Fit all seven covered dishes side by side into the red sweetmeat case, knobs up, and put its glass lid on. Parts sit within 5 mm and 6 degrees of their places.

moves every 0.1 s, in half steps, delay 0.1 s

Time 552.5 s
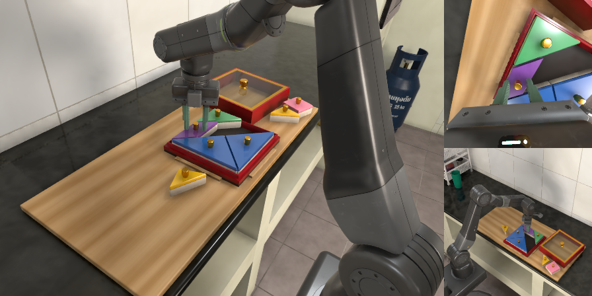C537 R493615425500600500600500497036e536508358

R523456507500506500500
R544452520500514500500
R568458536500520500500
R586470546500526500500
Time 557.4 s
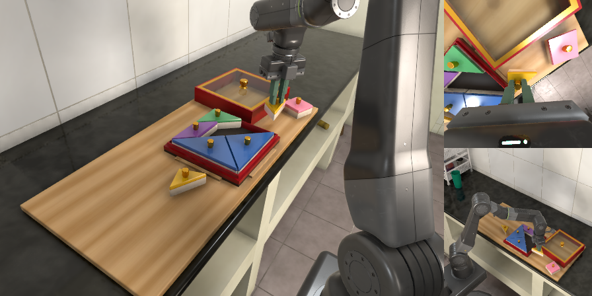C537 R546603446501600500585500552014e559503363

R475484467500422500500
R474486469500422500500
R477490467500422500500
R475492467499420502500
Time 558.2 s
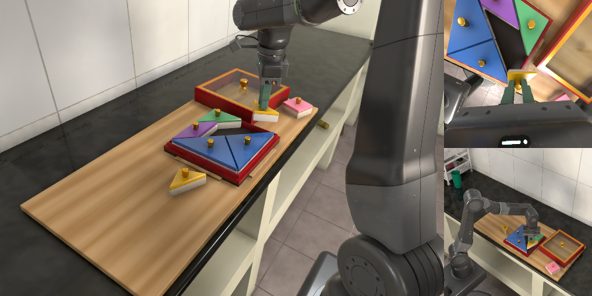C537 R535601433500600500485500599014e557500354

R493524489500476500500
R499516496
R501506498
R501500498500500500500
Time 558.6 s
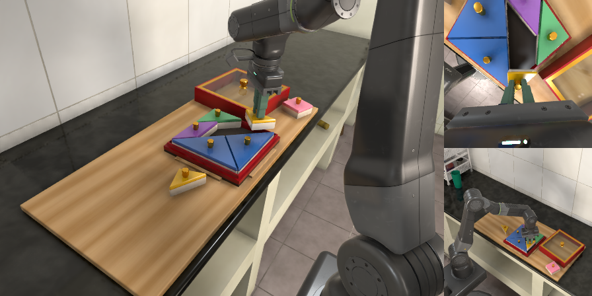C537 R534606432500600500470500595014e556500355

hold
hold
R501500498
R498506499
R498512499
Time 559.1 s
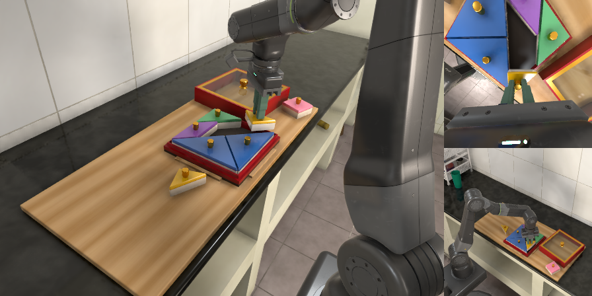C537 R534607432500600500470500595014e556501355

R501516498
R501520496
R501522496
R501522498
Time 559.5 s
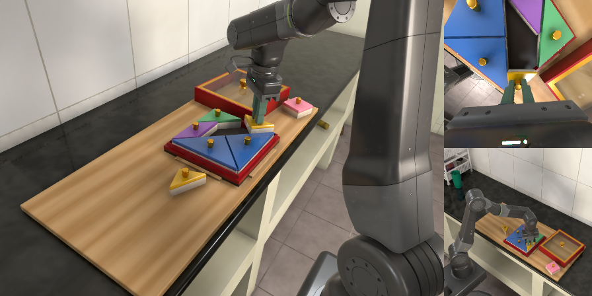C537 R534611432500600500470500595014e555502357

R501518498
R501510498
R501506498
hold
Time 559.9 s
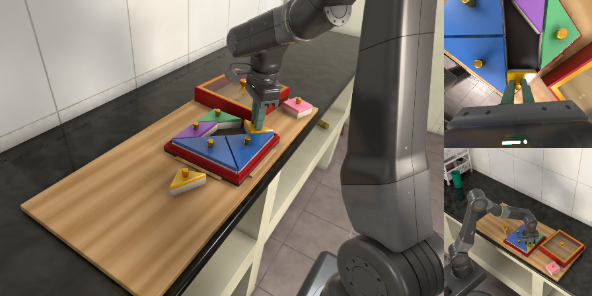C537 R534614432500600500470500595014e554502359

hold
hold
R501498496500500500522
hold
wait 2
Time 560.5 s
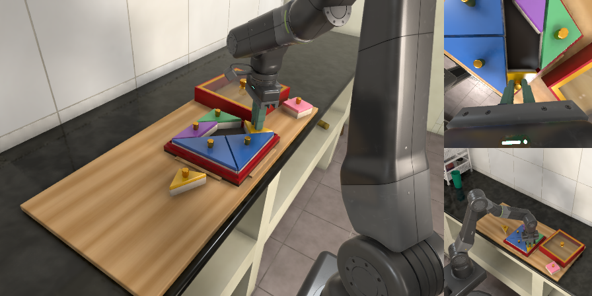C537 R534615432500600500470500595036e554502359

hold
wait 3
R500488500
R503474503
R515456513500506500500
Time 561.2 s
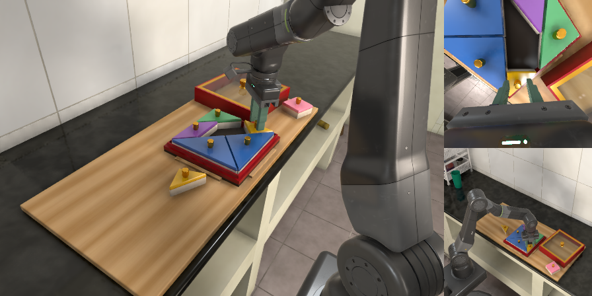C537 R534612432500600500470500595036e554502358

R528446530500512500500
R547450549500520500500
R559464565500526500500
R565480573500528500500
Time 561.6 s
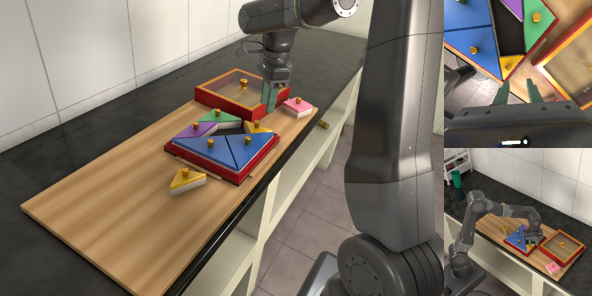C537 R544602443500600500484500599036e558502361

R568494576502530501500
R568504576502530501500
R567510572501530498500
R564518571501528498500
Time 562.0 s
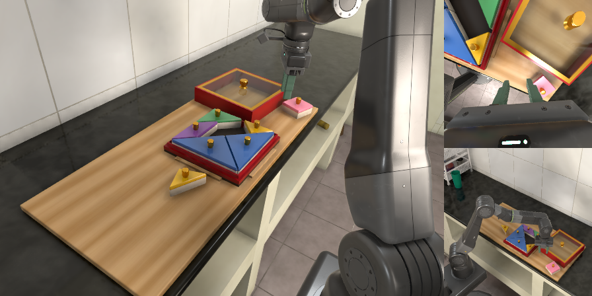C537 R559603460500600500507500600036e562509374

R561522566502526501500
R548526553502522501500
R535526536500516500500
R519520519501508498500
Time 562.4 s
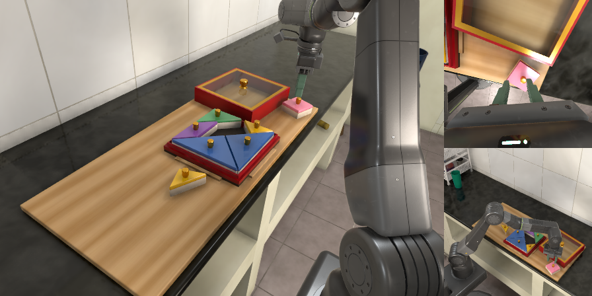C537 R569608472500600500522501598036e565515384

R508512507
hold
R501500498502500501500
hold
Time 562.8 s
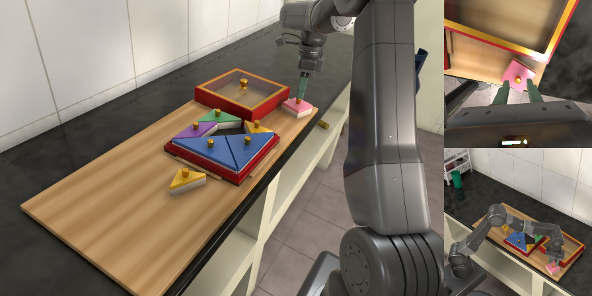C537 R570610474500600500524500597036e566517387

hold
R499508496
R499520496
R499526496
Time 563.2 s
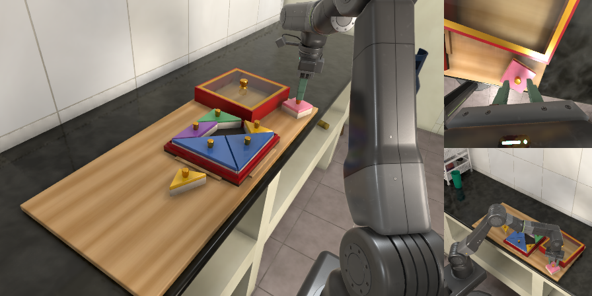C537 R570613474500600500524500597036e565518388

R501524496
R501516496
hold
R499502497
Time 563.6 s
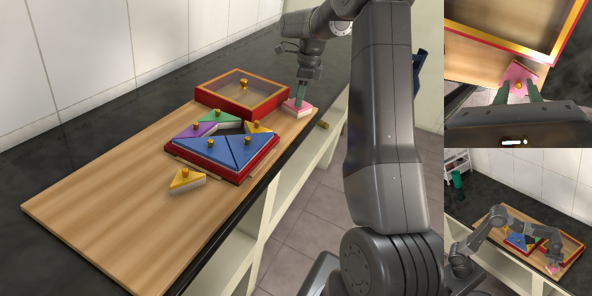C537 R570616473500600500524500597036e565519389

hold
hold
hold
R501498496500500500464
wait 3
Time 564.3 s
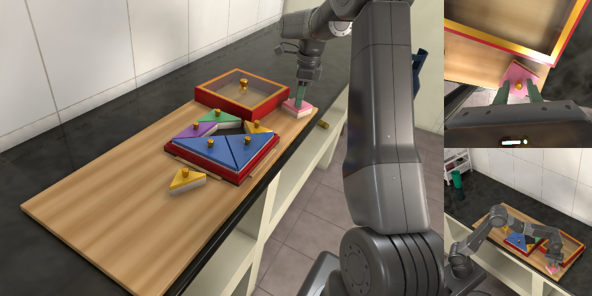C537 R570617473500600500524500597036e565519389

hold
hold
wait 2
R501492498
R501480498
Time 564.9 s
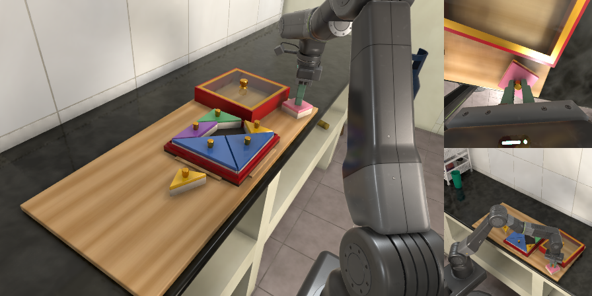C537 R570617473500600500524500597014e565519389

R497460495
R492438491500502500500
R479424481500506500500
R461422464500510500500
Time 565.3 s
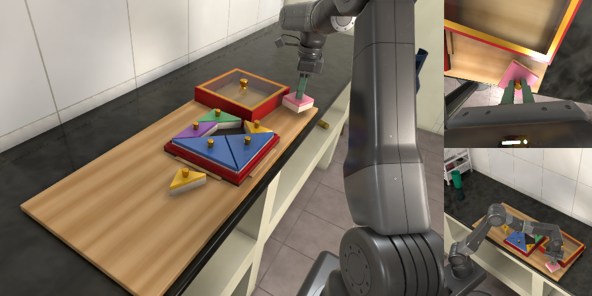C537 R569609473500600500525500597014e565516386

R444432451500512500500
R435448441500516500500
R428464437500518500500
R424476434499520502500
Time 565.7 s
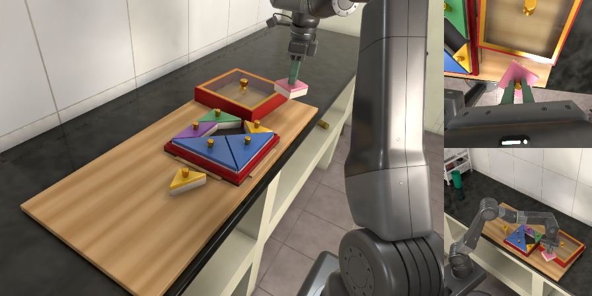C537 R556594462500600500536499593014e561507371

R423488433499520502500
R423496433500520500500
R423504433500518500500
R423512433499518502500
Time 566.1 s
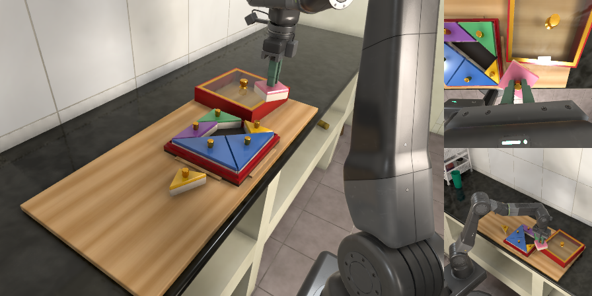C537 R539592447501600500549499587014e556502360

R426522436499518502500
R430532438498518499500
R443538448498514499500
R464544468499508502500
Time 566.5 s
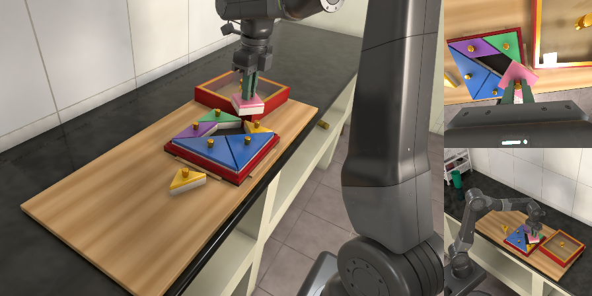C537 R524597436501600500560500580014e553501356

R484538484501504503500
R495524494
R499510496500500500500
hold
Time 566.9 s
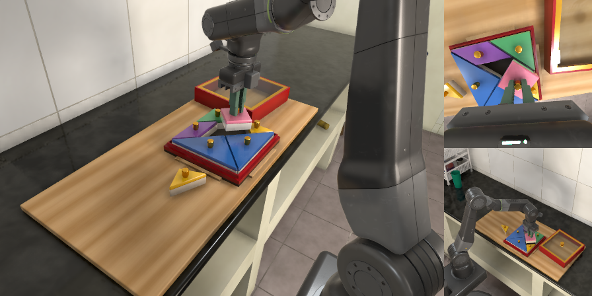C537 R519606431500600500563500578014e550502356

hold
hold
R501502498
R500506500
R500512500
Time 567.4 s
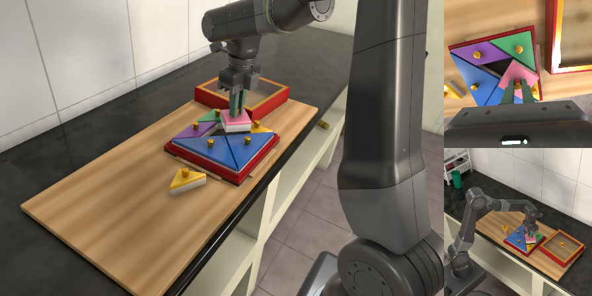C537 R519606431500600500563500578014e550502356

R501518498
R501522496
R501522496
R501522496
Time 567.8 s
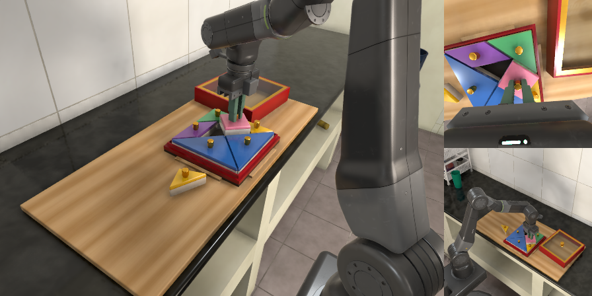C537 R519611431500600500563500578014e548504359

R501518498
R501512498
R501506498
hold
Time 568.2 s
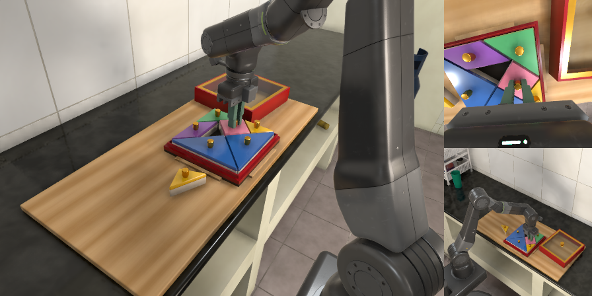C537 R519615431500600500563500578014e547504360

hold
R503500499500500500521
hold
hold
hold
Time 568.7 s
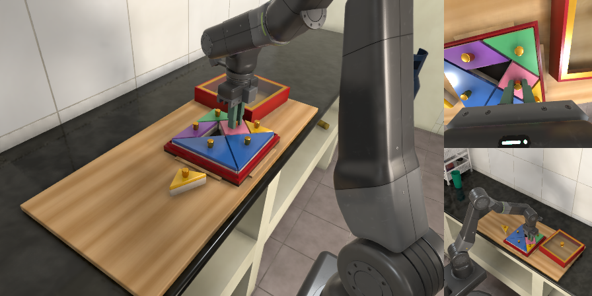C537 R519615431500600500563500578027e547504360

hold
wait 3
R499486496
R498472493500498500500
R492456481500490500500
